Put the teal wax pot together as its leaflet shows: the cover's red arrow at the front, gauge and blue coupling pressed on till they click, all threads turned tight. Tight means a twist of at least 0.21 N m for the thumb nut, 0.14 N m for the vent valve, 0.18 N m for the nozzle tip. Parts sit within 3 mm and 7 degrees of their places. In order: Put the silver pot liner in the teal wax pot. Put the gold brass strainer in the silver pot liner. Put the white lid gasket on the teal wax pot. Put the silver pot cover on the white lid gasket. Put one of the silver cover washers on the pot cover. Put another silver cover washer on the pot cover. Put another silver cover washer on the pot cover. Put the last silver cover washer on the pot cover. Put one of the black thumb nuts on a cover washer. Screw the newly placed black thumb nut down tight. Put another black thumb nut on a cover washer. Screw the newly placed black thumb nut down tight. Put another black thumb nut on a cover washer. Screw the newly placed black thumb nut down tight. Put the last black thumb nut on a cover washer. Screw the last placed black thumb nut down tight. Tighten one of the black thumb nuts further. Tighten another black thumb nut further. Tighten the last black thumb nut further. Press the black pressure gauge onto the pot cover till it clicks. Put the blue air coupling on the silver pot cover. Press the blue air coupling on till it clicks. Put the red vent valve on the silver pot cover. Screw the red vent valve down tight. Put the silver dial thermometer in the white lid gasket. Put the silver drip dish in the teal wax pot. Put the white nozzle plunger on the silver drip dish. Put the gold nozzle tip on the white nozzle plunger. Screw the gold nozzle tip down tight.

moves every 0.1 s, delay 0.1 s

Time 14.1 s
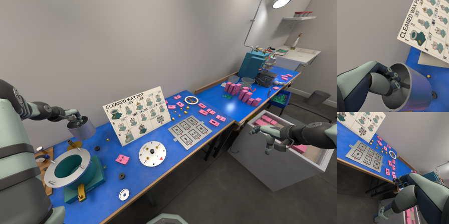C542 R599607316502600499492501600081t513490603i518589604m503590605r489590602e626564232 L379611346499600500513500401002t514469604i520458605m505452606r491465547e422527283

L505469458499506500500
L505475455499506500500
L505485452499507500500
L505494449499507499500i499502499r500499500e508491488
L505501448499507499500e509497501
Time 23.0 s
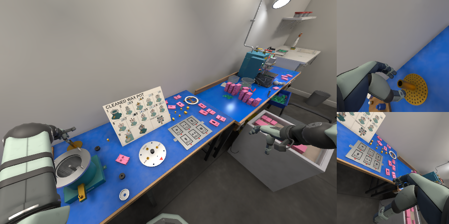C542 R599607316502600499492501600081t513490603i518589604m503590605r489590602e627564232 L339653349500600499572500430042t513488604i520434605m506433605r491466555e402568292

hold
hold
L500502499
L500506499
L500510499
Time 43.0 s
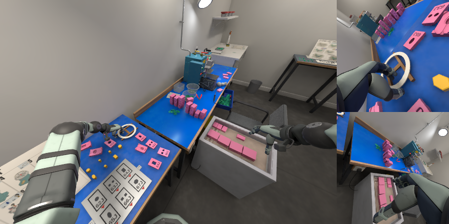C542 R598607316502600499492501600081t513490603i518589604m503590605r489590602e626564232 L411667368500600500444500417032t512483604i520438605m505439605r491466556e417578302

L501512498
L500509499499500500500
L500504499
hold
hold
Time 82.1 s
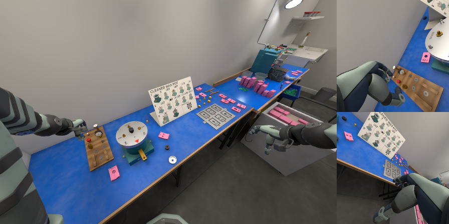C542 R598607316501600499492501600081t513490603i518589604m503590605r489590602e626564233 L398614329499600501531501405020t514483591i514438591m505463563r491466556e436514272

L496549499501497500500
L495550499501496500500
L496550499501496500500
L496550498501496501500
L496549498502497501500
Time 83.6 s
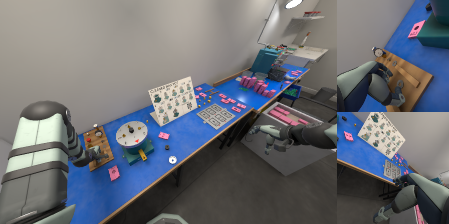C542 R598607316502600499492501600081t513490603i518589604m503590605r489590602e626564232 L394667329498600503543504410020t514483591i514438591m505463563r491466556e420553299

L497506499
L497510499
L498512499501499500500
L498510499
L499507499
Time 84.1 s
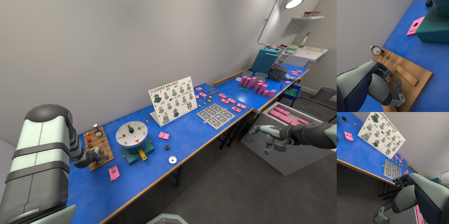C542 R598607316502600499492501600081t513490603i518589604m503590605r489590602e626564232 L393671329498600504543504410020t514483591i514438591m505463563r491466556e419557300

L500504499
L500502499
L500502499
hold
hold
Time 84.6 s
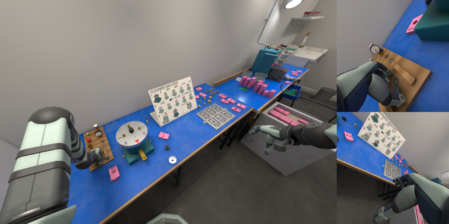C542 R598607316501600499492501600081t513490603i518589604m503590605r489590602e626564233 L393673329498600504544504410020t513483590i514438591m505463563r491466556e418559301

Lt501497501i500503501
Lt501495501i500504501
Li501505500
Li501505500
Li501505500
Li500505500
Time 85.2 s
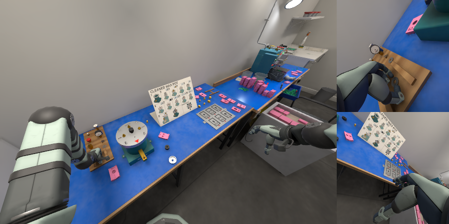C542 R598607316501600499492501600081t513490603i518589604m503590605r489590602e626564233 L393673329498600504544504410013t514479590i515444592m505463563r491466556e418559301

Lt500498500i500505500
Lt501497500i501505500
Lt501496500i501505500
L499502499t500499500i500502499r500500499
Lt500498499i500503498m500500497r500500497
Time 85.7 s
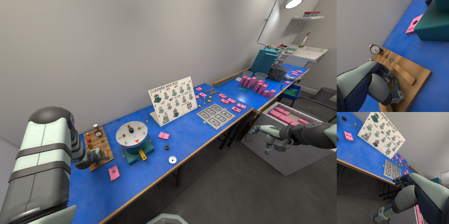C542 R598607316501600499492501600081t513490603i518589604m503590605r489590602e626564233 L393673329498600504544504410010t514478591i515448592m505463562r491466556e418559301

hold
hold
Lm500500497r500500498
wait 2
Lm500500498r500499498
hold
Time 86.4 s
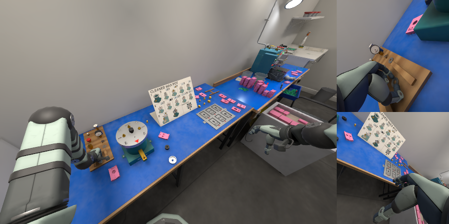C542 R598607316501600499492501600081t513490603i518589604m503590605r489590602e626564233 L393673329498600504544504410009t514477590i515447592m505463557r491466551e418559301

L499500499
L499498499
L499495499
L500491499r500500499
L501486499
L503481499500501500500
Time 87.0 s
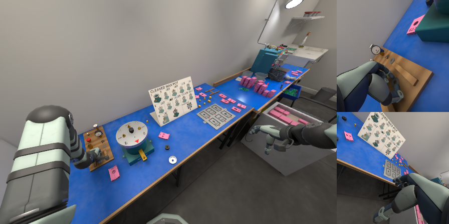C542 R599607316502600499492501600081t513490603i518589604m503590605r489590602e626564232 L393671329498600504544504410009t514477590i515448592m505463556r491465550e419557300

L509473501500504500500
L516466502500507500500
L523462503499510500500
L529460505499513500500
L532459506500514500500
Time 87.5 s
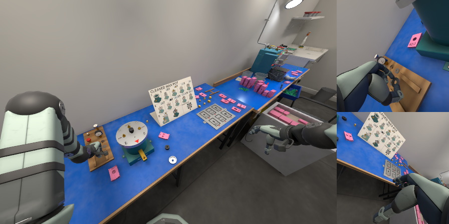C542 R598607316502600499492501600081t513490603i518589604m503590605r489590602e626564232 L400655330498600504534504406009t514477590i515448592m505463556r491465549e424542296

L532460505500513500500
L531460505500513499500
L531460506500514499500
L533464506500515500500
L536468506500515500500
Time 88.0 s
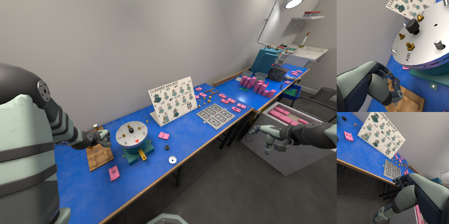C542 R598607316502600499492501600081t513490603i518589604m503590605r489590602e626564232 L418633334500600504509504400009t514477590i515448592m505463556r491465549e435524285

L539473507500516500500
L541479507500517500500
L543485508499518499500e519496496
L543490508500518499500
L543497508500518499500
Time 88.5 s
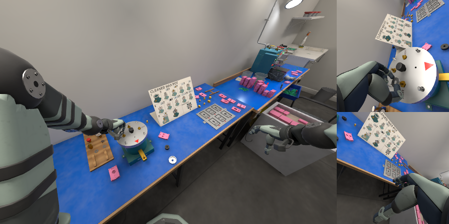C542 R598607316502600499492501600081t513490603i518589604m503590605r489590602e626564232 L440619339500600503477503403009t514477590i515448592m505463556r491465549e447516277

L542503508500518500500
L538509507500517500500
L533512505500514499500
L521511503500509499500
L510508501501505499500
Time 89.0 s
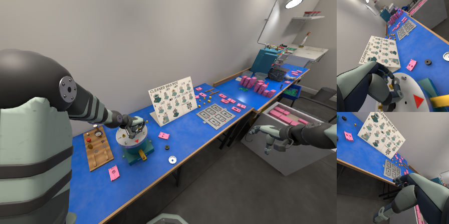C542 R598607316501600499492501600081t513490603i518589604m503590605r489590602e626564232 L463622343501600503447503415009t514477590i515448592m505463556r491465549e453520282

L503504499
hold
L499500499500500500500
hold
hold
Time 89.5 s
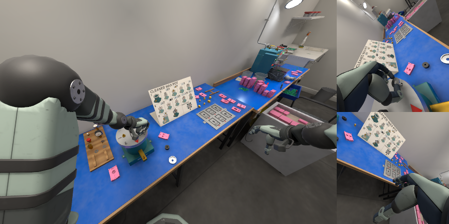C542 R598607316502600499492501600081t513490603i518589604m503590605r489590602e626564232 L466625344502600503443504418009t514477590i515448592m505463556r491465549e453522284

L498501499497500499500
L497502499495500497500
L496503500494500496500
L496503501495500496500t499498499
L497501500497500498500
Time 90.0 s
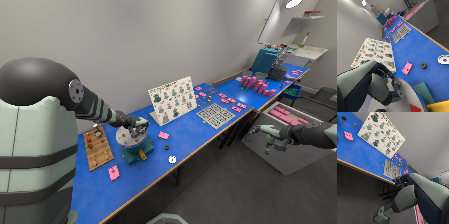C542 R598607316501600499492501600081t513490603i518589604m503590605r489590602e626564232 L465626344505600497443500418009t514477590i515448592m505463556r491465549e451524286

hold
hold
hold
L500500499
L500501499499500499500
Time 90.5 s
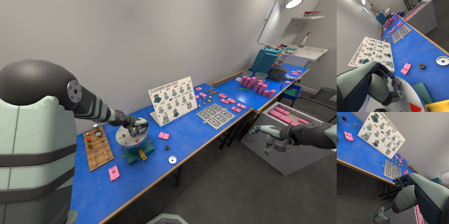C542 R598607316501600499492501600081t513490603i518589604m503590605r489590602e626564232 L465626344507600494443499418009t514477591i515447592m505463556r491465549e449524287

L500502498
L499502498499500500500
L499503499
L499503499
hold
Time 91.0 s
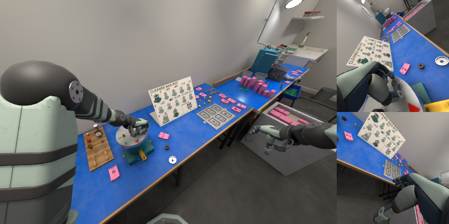C542 R598607316501600499492501600081t513490603i518589604m503590605r489590602e626564232 L465627343507599492443498418009t514477591i515447592m505463556r491465549e449525287

L499500499
hold
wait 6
L498501499
L498503499
L499505499
